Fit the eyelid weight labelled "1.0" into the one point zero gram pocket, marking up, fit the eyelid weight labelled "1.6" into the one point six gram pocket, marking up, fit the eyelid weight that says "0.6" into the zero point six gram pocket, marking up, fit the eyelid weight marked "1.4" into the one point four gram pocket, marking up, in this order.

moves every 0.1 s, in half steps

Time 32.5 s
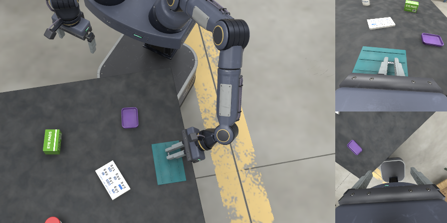C565 R436782441500600500412500547110e425715518 L511838364420559487483500599017e557754433

L498472500
L488458494498496500500
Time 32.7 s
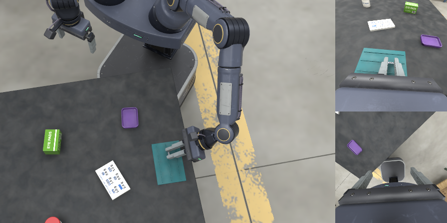C565 R436782441500600500412500547110e425715518 L511836364420559487483500599017e557753434

L474448484498490500500
L450448466500486500500
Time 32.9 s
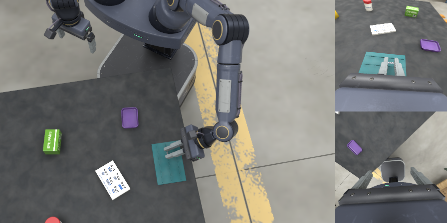C565 R436782441500600500412500547110e425715518 L509831362421559484480500598017e556750435

L428462452500486500500
L414478444500486500500
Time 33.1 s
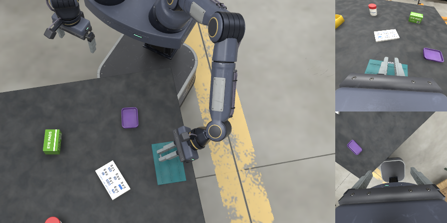C565 R436782441500600500412500547110e425715518 L502827357422559480475500597017e552749434

L414490442500484500500
L412498440500484500500
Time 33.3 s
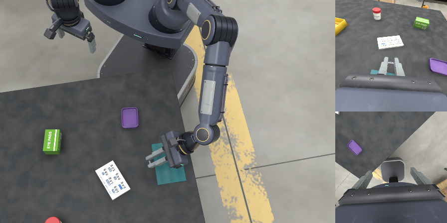C565 R436782441500600500412500547110e425715518 L493826351423559476470500595017e546750432

L414504442498484500500
L414514442498484500500
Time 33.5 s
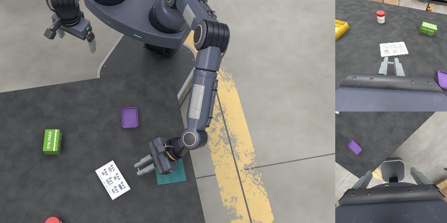C565 R436782441500600500412500547110e425715518 L483826344424559472465500594017e540753428

L422524446498484500500
L440536458500484500500
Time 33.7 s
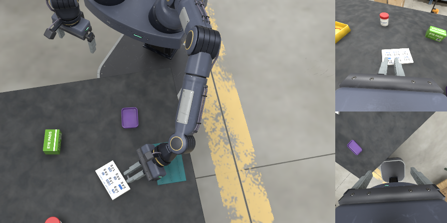C565 R436782441500600500412500547110e425715518 L475829339426559468460500592017e534757425

L462544472500484500500
L486538488498486500500
